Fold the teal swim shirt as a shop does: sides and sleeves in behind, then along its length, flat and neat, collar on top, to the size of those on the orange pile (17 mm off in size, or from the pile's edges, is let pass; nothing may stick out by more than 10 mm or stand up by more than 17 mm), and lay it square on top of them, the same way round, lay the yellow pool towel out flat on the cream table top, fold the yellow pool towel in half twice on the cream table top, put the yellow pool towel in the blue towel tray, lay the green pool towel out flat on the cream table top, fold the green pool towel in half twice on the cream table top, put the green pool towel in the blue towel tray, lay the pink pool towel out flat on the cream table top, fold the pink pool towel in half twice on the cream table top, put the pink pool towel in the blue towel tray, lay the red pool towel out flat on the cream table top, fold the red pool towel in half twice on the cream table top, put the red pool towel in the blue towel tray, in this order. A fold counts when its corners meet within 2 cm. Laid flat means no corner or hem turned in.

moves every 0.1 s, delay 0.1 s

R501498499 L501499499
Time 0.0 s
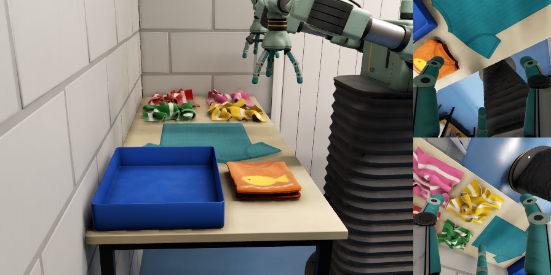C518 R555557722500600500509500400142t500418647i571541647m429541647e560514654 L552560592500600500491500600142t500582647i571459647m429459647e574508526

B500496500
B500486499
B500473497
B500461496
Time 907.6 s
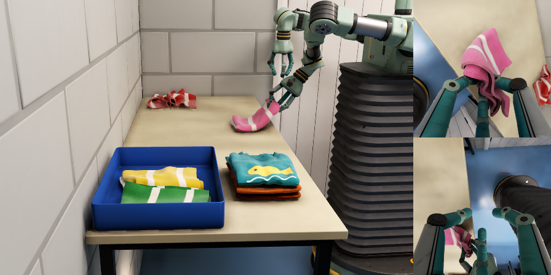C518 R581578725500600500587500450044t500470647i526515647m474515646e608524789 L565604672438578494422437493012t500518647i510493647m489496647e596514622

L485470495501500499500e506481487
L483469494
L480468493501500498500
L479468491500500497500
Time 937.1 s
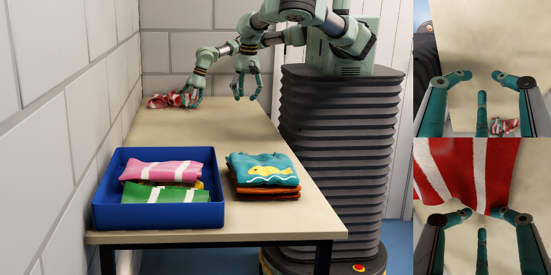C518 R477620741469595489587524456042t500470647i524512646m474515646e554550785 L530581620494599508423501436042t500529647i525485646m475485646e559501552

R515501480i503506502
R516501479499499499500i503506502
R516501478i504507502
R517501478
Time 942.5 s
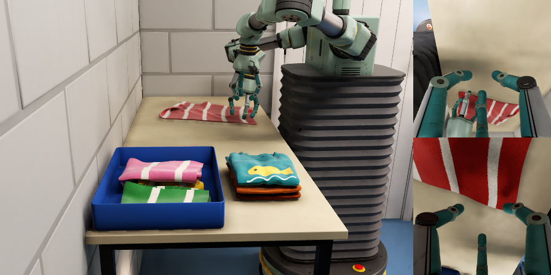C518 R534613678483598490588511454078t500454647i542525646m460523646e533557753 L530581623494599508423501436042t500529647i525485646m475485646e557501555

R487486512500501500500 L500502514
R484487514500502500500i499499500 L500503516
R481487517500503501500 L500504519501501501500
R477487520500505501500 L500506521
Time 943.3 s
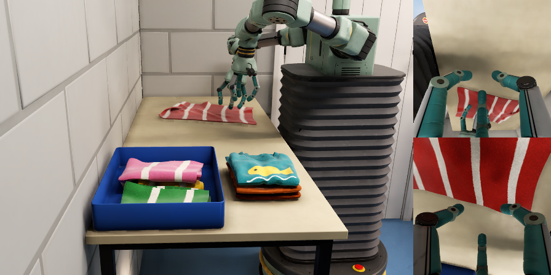C518 R521605690480598491584512446076t500454647i540523647m460523646e536550764 L529585635493599509423500437042t500529647i525485646m475485646e549503564

R462489530500512504500 L500512532502502502500
R461490530500513504500 L499512533502502503500e482509530
R461492529500514504500 L500512534502502503500e483508531
R462493528500513504500 L500512534502502503500
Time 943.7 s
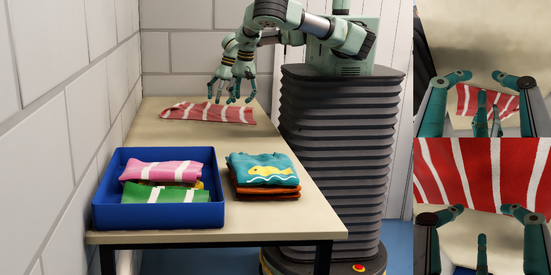C518 R509602699476597494575515436076t500454647i540523647m460523646e540548770 L528589645491599511421500439042t500529647i525485646m475485646e543505572

R463495526500513504500 L500513533
R464497524500512504500 L500513532502501502500
R464499522500512504500 L499514532502501502500
R464500521500511504500 L500514532502502503500
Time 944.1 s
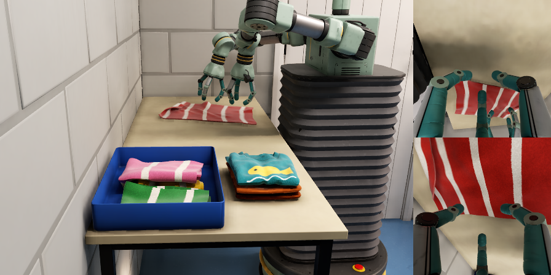C518 R496601708472596497565517426076t500454647i540523647m460523646e542547773 L528593656489598513420499440042t500529647i525485646m475485646e538508582

R464502520500511504500 L500515532
R464503519500512504500 L500515532502501503500
R464504517500512504500 L500515532502501503500
R465505516500511504500 L500515532
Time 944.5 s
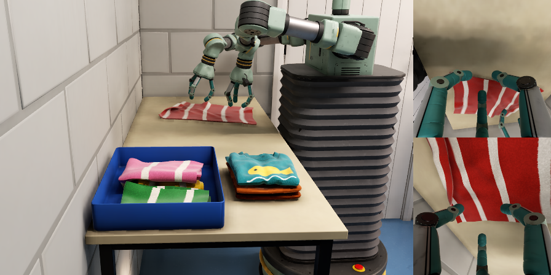C518 R484602715468595501554519418076t500454647i540523647m460523646e542547773 L527598666486598515419498441042t500529647i525485646m475485646e535513592

R466505515500511504500 L500515530501501502500e493513531
R468506514500510504500 L500516528501501502500
R471507513500509504500 L500516525501501502500
R474507511500508503500 L500515522501501502500
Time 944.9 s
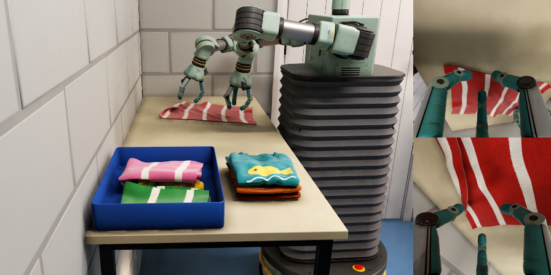C518 R473604720465593505544521412076t500454647i540523647m460523646e541549771 L527604676485597516419497442042t500529647i525485646m475485646e532517602

R477507508500507503500 L500514519
R480507506500506503500 L500513516
R483507505501505502500 L500513513501500501500
R485507504501504502500 L501512510
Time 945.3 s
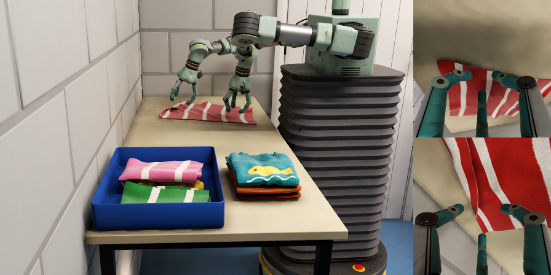C518 R465607723463592507536522409076t500454647i540523647m460523646e539551768 L526609683483597517418496442042t500529647i525485646m475485646e531521608

R487508503500504502500 L501512508
R489509502 L501511507
R491509502500503501500 L501510506
R492509501500502501500 L500509505
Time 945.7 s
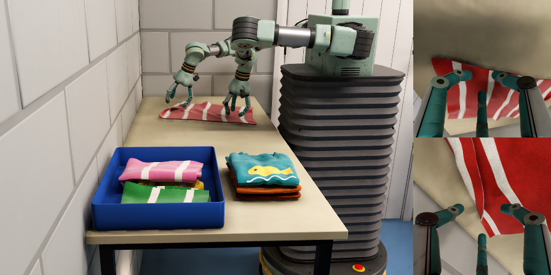C518 R461610724462592509532522408076t500454647i540523647m460523646e538553765 L526613686483597517418496442042t500529647i525485646m475485646e531525612

R494508501500502501500e496502492 L500508503
R495508501e496500493 L501508502
R496507500500501501500e496498494 L501506502
R497506499e496499494 L501505501
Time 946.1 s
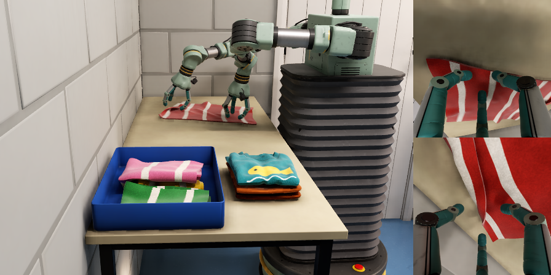C518 R458614725461592510530523407076t500454647i540523647m460523646e537554763 L526616687483597517418496442042t500529647i525485646m475485646e531528613

hold
L501501500
hold
hold
hold
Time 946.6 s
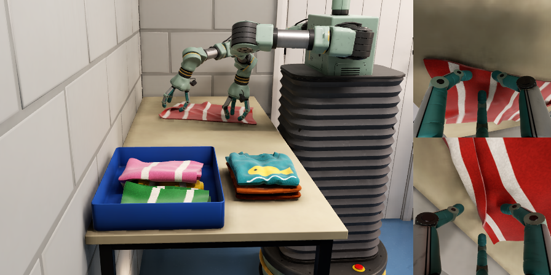C518 R458615725461591510530523407076t500454647i540523647m460523646e536553762 L526617687483597517418496442042t500529647i525485646m475485646e531529614

L501499499
L501502499
L501505499
L501507499
L502507499
L502506499
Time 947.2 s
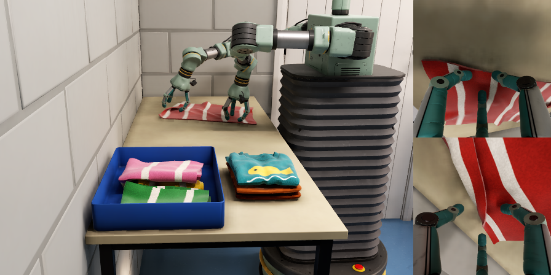C518 R458615725461591510530523407076t500454647i540523647m460523646e536553762 L526619687483597517418496442042t500529647i525485646m475485646e531530614

hold
L501502499
hold
Li502499501
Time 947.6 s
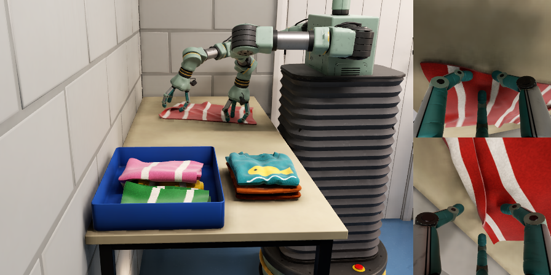C518 R458615725461591510530523407076t500454647i540523647m460523646e536553762 L526620687483597517418496442041t500529647i524486646m475485646e531532614

hold
Li503499502
hold
R500499500 Li503498502
R497500500 Li504498502
R493501501
R489500502501499500500
R486499503 L500500499
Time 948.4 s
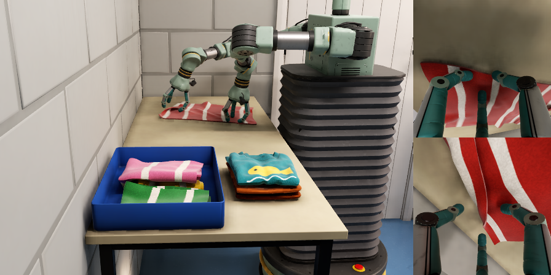C518 R457616725461591510530523407076t500454647i540523647m460523646e536554761 L526620687483597517418496442042t500529647i524486646m475485646e531532614

R484498505 Li505497503
R483498506
R482498509
R482498512500501501500
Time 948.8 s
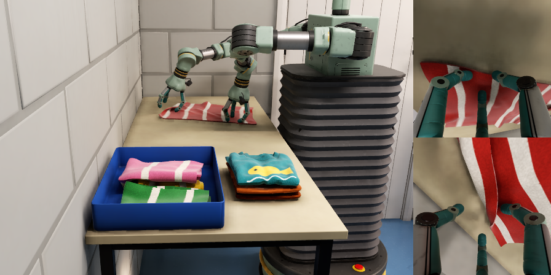C518 R452616727461592510530523408076t500454647i540523647m460523646e534554758 L526620687483597517418496442042t500529647i525486647m475485646e531531614

R482498514500502501500 L501500499i505497502
R482498516500503501500
R483498519500504501500
R484498520500505501500
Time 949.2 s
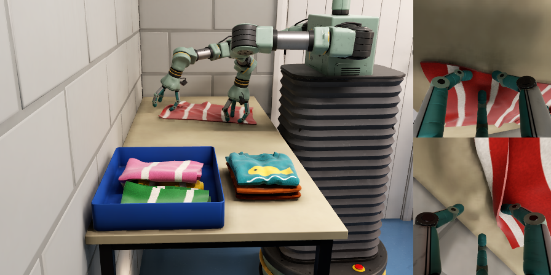C518 R445616731461591511529523407076t500454647i540523647m460523646e532553755 L526620687483597517418496442042t500529647i525485647m475485646e531531614

R486498523501506501500
R488497525501506502500
R491497526500505502500 Li506497501
R493497528500505502500
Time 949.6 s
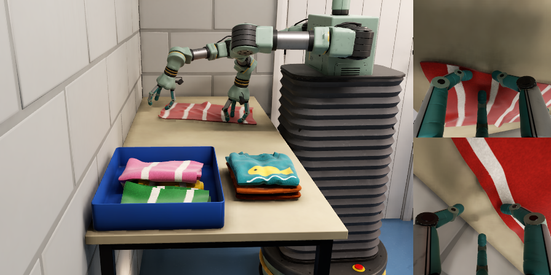C518 R440616738461591513523524406076t500454647i540523647m460523646e531553751 L526620687483597517418496442042t500529647i525485647m475485646e531531614

R496498529500505501500
R499498529500505501500
R501498529500505501500
R503497529500505502500
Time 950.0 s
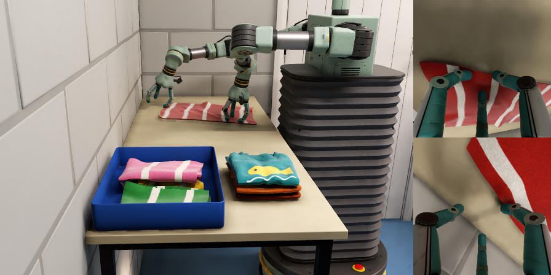C518 R438616747460591515518524404076t500454647i540523647m460523646e531553751 L526620687483597517418496442043t500529647i526485646m475485646e531531614

R505498528
R506498528500503501500
R506498527501503501500
R506497526501503501500
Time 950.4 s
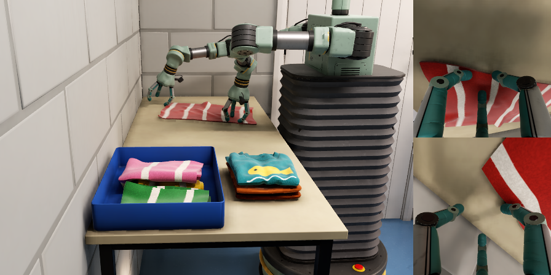C518 R439616757460590517513524404076t500454647i540523647m460523646e532553755 L526620687483597517418496442043t500529647i526485646m475485646e531531614

R507497525
R507497524500502501500
R506498522
R505498521500502501500
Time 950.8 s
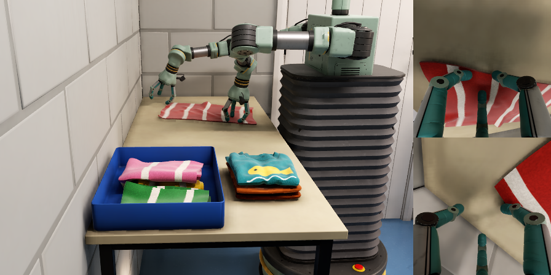C518 R440615765460590518510524404076t500454647i540523647m460523646e534553759 L526620687483597517418496442043t500529647i526485646m475485646e531531614

R504498519
R504498517
R503498516
R503498513
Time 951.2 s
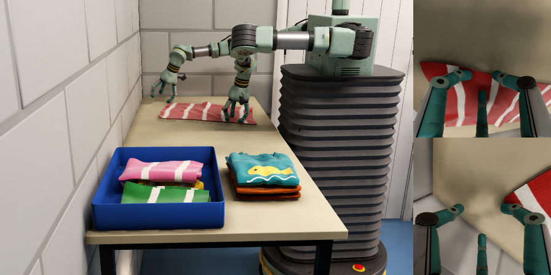C518 R441615772459589519509524403076t500454647i540523647m460523646e535553761 L526620687483597517418496442043t500529647i526485646m475485646e531531614

R503498509
hold
R502497501
R502497499501500500500
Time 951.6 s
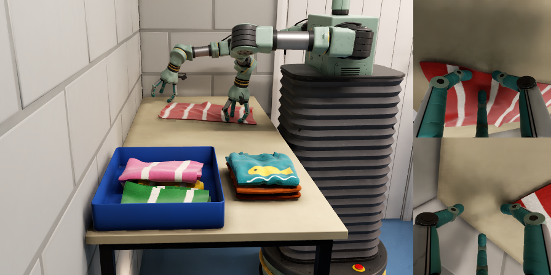C518 R441616776459589519509524403076t500454647i540523647m460523646e535552761 L526620687483597517418496442043t500529647i526485646m475485646e531531614

hold
hold
R503493495500499501500
R503489492500498501500
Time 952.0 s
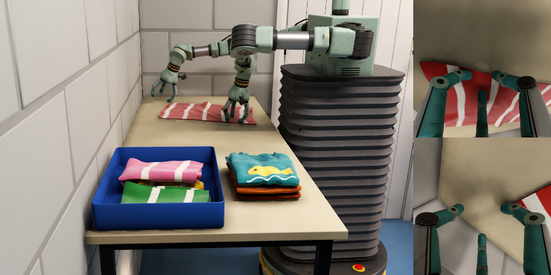C518 R441615776459589519509525404076t500454647i540523647m460523646e535552761 L526620687483597517418496442043t500529647i526485646m475485646e531531614

R504483489500497501500
R504481486500496500500
R504480482500494500500
R504483479500493500500
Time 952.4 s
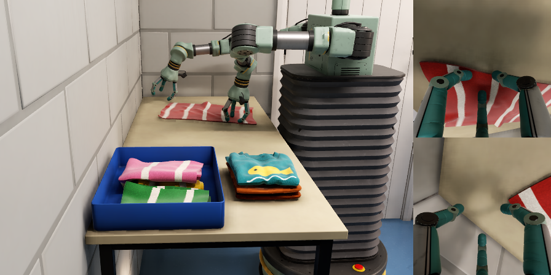C518 R441612773458589518511525404076t500454647i540523647m460523646e537551764 L526620687483597517418496442043t500529647i526485646m475485646e531531614

R504488475500492500500
R504492472500492500500
R504495469500491500500 Li505497502
R503496466500491500500
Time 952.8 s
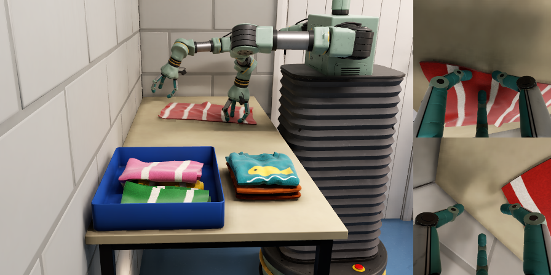C518 R442608766457589515519525405076t500454647i540523647m460523646e537549766 L526620687483597517418496442043t500529647i526485646m475485646e531531614

R503497462500490500500
R502497459500489499500
R501497457500489499500 Li506497502
R501497455500488499500
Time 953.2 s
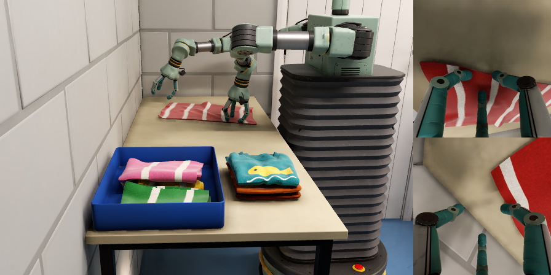C518 R442607755456589510529525408076t500454647i540523647m460523646e537549765 L526620687483597517418496442043t500529647i525485647m475485646e531531614

R500497453500488500500
R500497453500488500500
R500497452500488500500
R500498453500489499500
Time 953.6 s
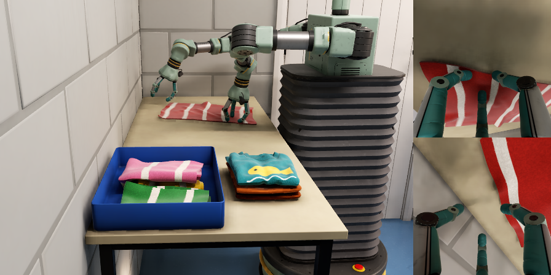C518 R441607740455589505541525412076t500454647i540523647m460523646e535550761 L526620687483597517418496442043t500529647i525485647m475485646e531531614

R500498453500489499500
R500498455501489500500
R500498457500490500500
R500498460500490500500
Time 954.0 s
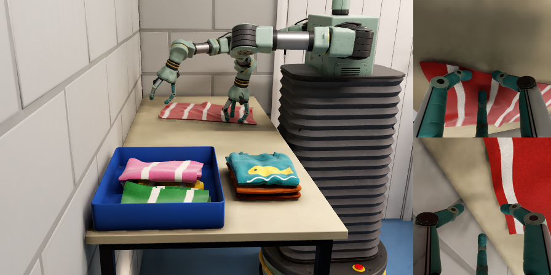C518 R441607726456590499551525418076t500454647i540523647m460523646e532550755 L526620687483597517418496442043t500529647i525485647m475485646e531531614

R501499463500491500500
R501501465500492500500
R501506469500492500500
R501510471500493500500
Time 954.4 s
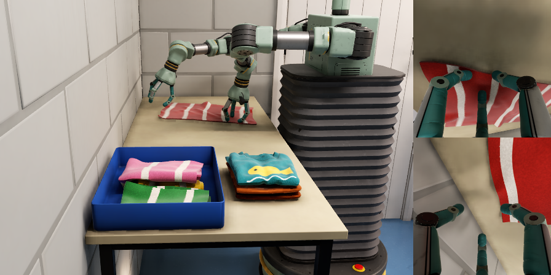C518 R440607714456590495560525424076t500454647i540523647m460523646e529550749 L526620687483597517418496442043t500529647i525485647m475485646e531531614

R502513475500494500500
R502513477500495500500
R502512481500496500500
R502510484500496500500
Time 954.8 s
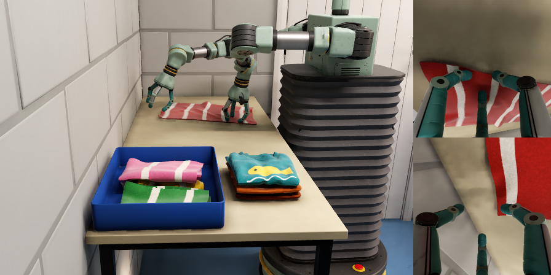C518 R440611705457590492565525428076t500454647i540523647m460523646e528552744 L526620687483597517418496442043t500529647i525485647m475485646e531531614

R501507489
R501503494
hold
hold
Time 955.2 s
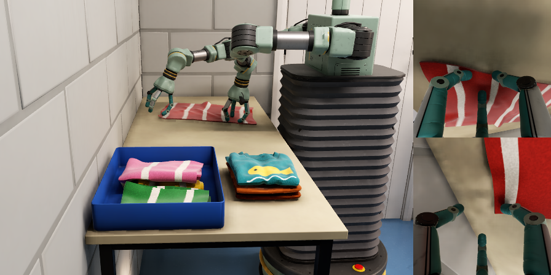C518 R440614701457590490567525430076t500454647i540523647m460523646e528554740 L526620687483597517418496442043t500529647i525485647m475485646e531531614

hold
hold
hold
R502497500 Li506498502
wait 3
R502498499
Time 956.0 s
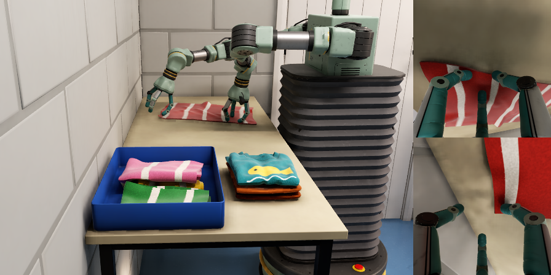C518 R440614701457590490567524430076t500454647i540523647m460523646e528554741 L526620687483597518418496442043t500529647i526485647m475485646e531531614

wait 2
R502499499 Li506498501
R502502499
R502505499
R502507499
R501507499
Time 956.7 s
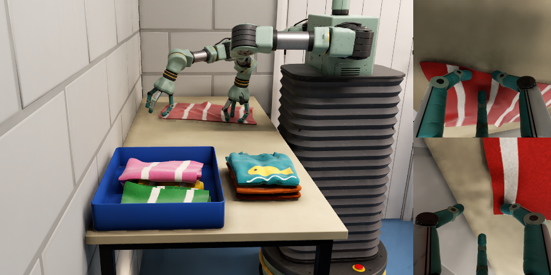C518 R440615701457590490567524430076t500454647i540523647m460523646e528555741 L526620687483597518418496442043t500529647i526485646m475485646e531531614

R501505500
R502504499 L502501498
R502503495 L502501496
R503502491i502501500 L503501492i505497502
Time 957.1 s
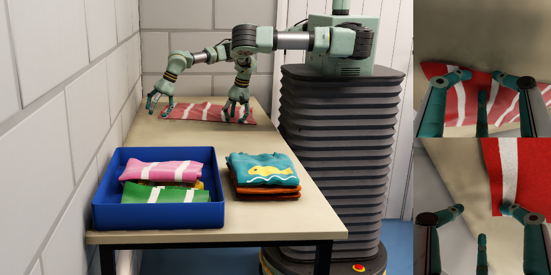C518 R441617701457590490568524430075t500454647i538522646m460523646e528555740 L526620687483597518418496442043t500529647i526485646m475485646e531531614

R503502486500499501500 L504500489500499500500
R503501483i503504501 L505500486
R504501480 L506500485
R505501478500499500500i503505501 L506501484500499500500
